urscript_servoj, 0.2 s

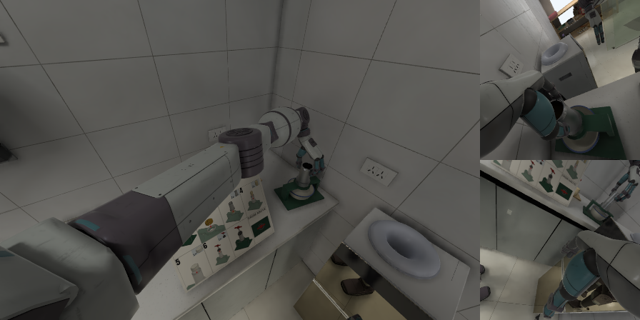R joints -34 12 23 138 48 -73 -42, 244 -299 26, -1 -1 -100, 82 58 -1, 119, tips 21 -14 152, 30 130 154, 6 130 154. L joints 85 -4 -79 18 112 -88 -100, 814 -82 194, 0 0 -100, 48 88 0, 47, tips 22 -23 153, 30 -90 154, 5 -91 154. Torso joints 568. Base. Head 18 38. Camera 110 28 754, 74 25 -62, 31 -95 0
servoj([-0.5857, 0.2106, 0.3928, 2.4035, 0.8351, -1.2758, -0.7406]) # right
rq_move(0) # right
set_thumb([0.021, -0.014, 0.152]) # right
set_index([0.030, 0.130, 0.154]) # right
set_middle([0.006, 0.130, 0.154]) # right
servoj([1.4864, -0.0752, -1.3742, 0.3144, 1.9461, -1.5332, -1.7437]) # left
rq_move(154) # left
set_thumb([0.022, -0.023, 0.153]) # left
set_index([0.030, -0.090, 0.154]) # left
set_middle([0.005, -0.091, 0.154]) # left
set_torso([0.568])
set_base([0.000, 0.000, 0.0000])
set_head([0.3188, 0.6703])

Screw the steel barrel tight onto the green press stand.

servoj([-0.5862, 0.2108, 0.3938, 2.4028, 0.8370, -1.2750, -0.7416]) # right
set_middle([0.006, 0.130, 0.155]) # right
servoj([1.4871, -0.0787, -1.3767, 0.3125, 1.9450, -1.5366, -1.7369]) # left
rq_move(184) # left
set_thumb([0.023, -0.031, 0.152]) # left
set_index([0.030, -0.086, 0.154]) # left
set_middle([0.006, -0.088, 0.154]) # left
set_base([0.000, 0.000, -0.0002])
